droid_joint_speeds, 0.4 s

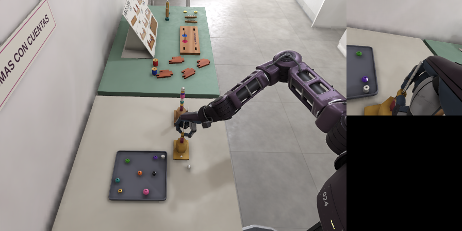R joints 90 73 -109 116 -143 50 -77, 512 -288 106, 22 29 -93, 87 -50 5, 4, tips 14 25 91, 16 47 92, 5 37 55, -8 35 49, -18 35 44. Torso joints 693. Base. Camera 481 272 832, 8 -66 -74, -99 -15 3

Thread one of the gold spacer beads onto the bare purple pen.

[-0.05, -0.02, 0.00, -0.03, -0.05, -0.03, 0.04, 1.00, 0.000, 0.000, 0.000, 0.000, 0.000, 0.000, 0.000, 0.000, 0.000, 0.000, 0.000, 0.000, 0.000, 0.000, 0.000, 0.000, 0.000, 0.000, 0.000]
